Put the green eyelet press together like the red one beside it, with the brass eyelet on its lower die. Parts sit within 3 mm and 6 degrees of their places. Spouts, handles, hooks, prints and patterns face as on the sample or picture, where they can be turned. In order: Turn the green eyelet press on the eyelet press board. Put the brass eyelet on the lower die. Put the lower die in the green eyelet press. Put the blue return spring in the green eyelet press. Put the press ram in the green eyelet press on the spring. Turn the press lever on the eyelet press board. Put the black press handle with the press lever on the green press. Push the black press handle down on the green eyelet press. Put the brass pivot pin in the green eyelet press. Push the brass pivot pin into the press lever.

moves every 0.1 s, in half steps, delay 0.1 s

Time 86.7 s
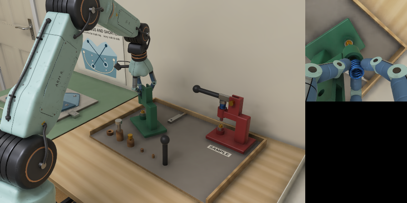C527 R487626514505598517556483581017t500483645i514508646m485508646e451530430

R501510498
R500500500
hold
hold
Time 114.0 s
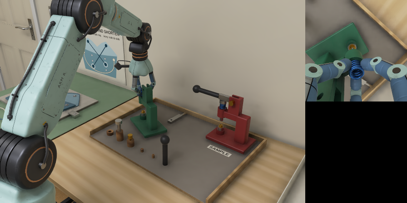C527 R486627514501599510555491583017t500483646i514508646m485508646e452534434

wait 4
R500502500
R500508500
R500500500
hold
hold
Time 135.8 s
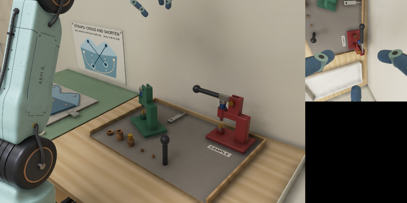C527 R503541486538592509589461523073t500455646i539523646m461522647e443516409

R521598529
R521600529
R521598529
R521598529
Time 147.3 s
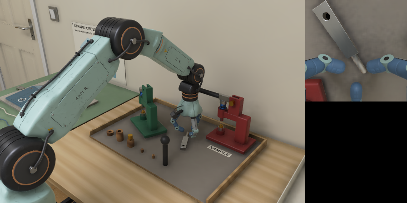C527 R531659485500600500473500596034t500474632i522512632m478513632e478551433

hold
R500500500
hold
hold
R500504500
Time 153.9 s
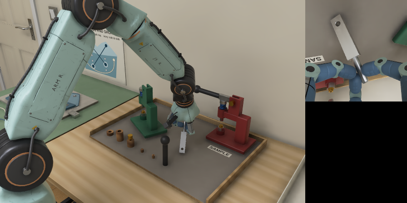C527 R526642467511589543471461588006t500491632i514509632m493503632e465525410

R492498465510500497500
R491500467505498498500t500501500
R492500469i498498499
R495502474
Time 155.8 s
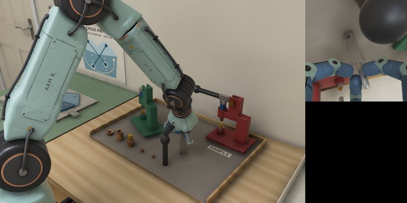C527 R524641456512587547470458586017t500484633i517510632m488506632e463522405

Rt500494499
Ri502501500
hold
hold
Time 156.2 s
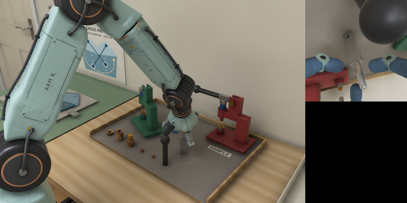C527 R524641456512587547470458586041t500471633i525514633m475514633e463522405

hold
hold
hold
R500484500
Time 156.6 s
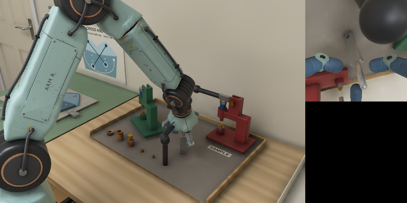C527 R524641456512587547470458586041t500471632i525514633m475514633e463522405

R500468500
R498466499
R498470499
R500482500
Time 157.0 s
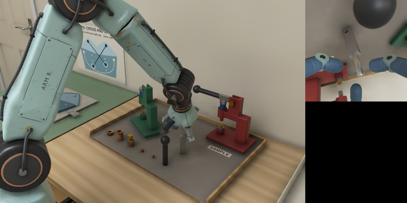C527 R524636456512587547470458586041t500471632i525514633m475514633e460520403

hold
hold
hold
hold
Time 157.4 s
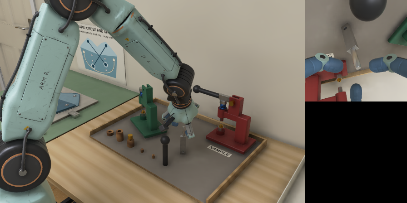C527 R524634456512587547470458586041t500471632i525514633m475514633e458519402

Rt500499502i501500501m499501501
Rt500490509i509505508m491505508
Rt500475515i525514515m475514515
Rt500461513i538522513m462522513
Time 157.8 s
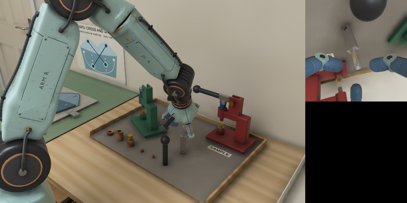C527 R524634456512587547470458586052t500466638i530517638m471517638e458519402

Rt500460506i536521506m464521506
Rt500471500i524514499m476514499
Rt500485498
hold
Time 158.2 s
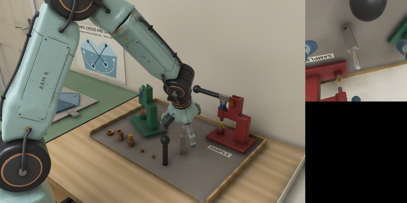C527 R524634456512587547470458586138t500424648i567539648m433539648e458519402

Rt500498499
hold
R495498496499504504500t500509500i492495500m508495500
R486494486497514514500t500513500i489494500m510494500
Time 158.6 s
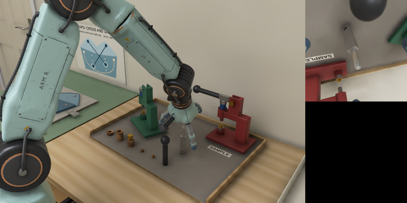C527 R524634456512587547470458586142t500418647i571541647m429541647e458519402

R472488477495524524500i490494500m510495500
R459482468492536533500t500508499i491495499m509495499
R453480461489542536500t500506500i490495500m509495500
R453480461484546537500t500505500i490494500m509494500
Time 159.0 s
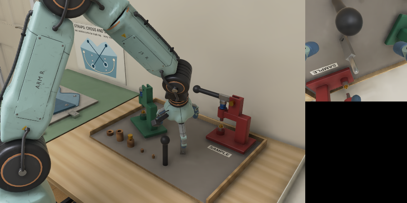C527 R518632451506590543492458590120t500432647i559534647m441534647e454517400

R458482465484542532500t500506500i489494500m510494500
R467486475485532524500t500507500i490494500m510494500
R478492483488522515500t500508500i490494500m510494500
Rt500508500i490494500m510494500
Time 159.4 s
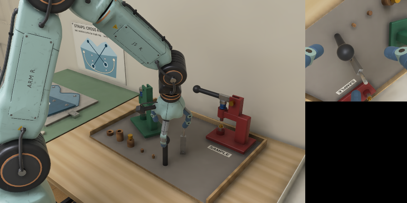C527 R508628443496595531531471591093t500441647i545526647m454526647e448514397

R499500497499502504500t500508500i490494500m510494500
Rt500508500i490494500m511494500
Rt500508500i490494500m511494500
Rt500512500i495497500m505497500
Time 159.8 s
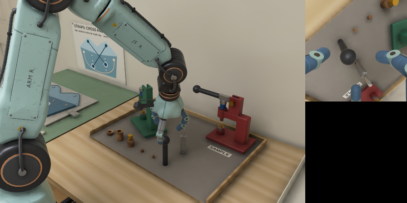C527 R507627443494595530534474590072t500449647i535520647m464520647e448514397

Rt500512500i496498500m505497500
Rt500512500i498499500
Rt500505499i492495498m508495498
Rt500518494i475486489m525486489
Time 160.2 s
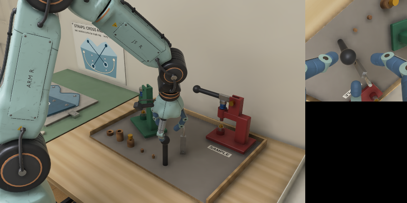C527 R507627443494595530534474590053t500463647i529516647m471516647e448514397

Rt500507498i492496497m508496497
Rt500516496i486492494m514492494
Rt500493504i515508506m485508506
R498504499t500493503m486508505
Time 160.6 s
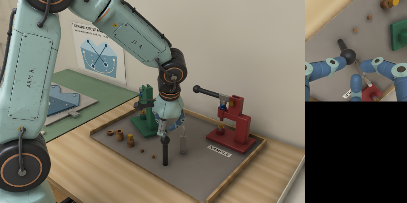C527 R507627443494595530534473590022t500476643i514508641m486508642e448514397

R497522497t500490503
R496538494
R498542495
R499536497
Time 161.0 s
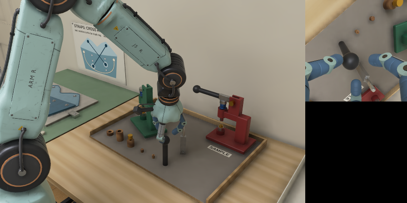C527 R507633442494595530534474590047t500468646i527515647m473516646e451515399

R498520499501498498500
hold
R500500500500500500500
hold
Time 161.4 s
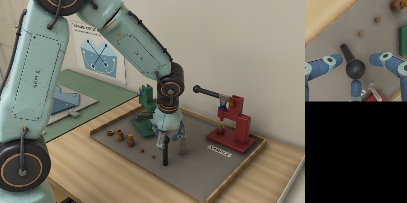C527 R506637442494595530533473591047t500468647i528515647m472516647e453516399

Rt500505500i495498500m504498500
hold
Rt500505500i495498500m504498500
Rt500505500i495497500m504498500
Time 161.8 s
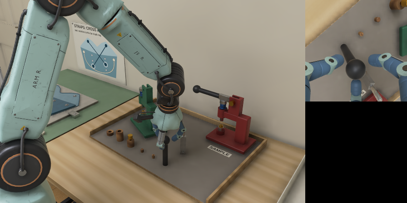C527 R506637442494595530533473591041t500472647i525514647m475515647e453516399

Rt500505500i495497500m504498500
Rt500505500i495497500m504497500
Rt500505500i495497500m504497500
Rt500505500i495497500m504497500
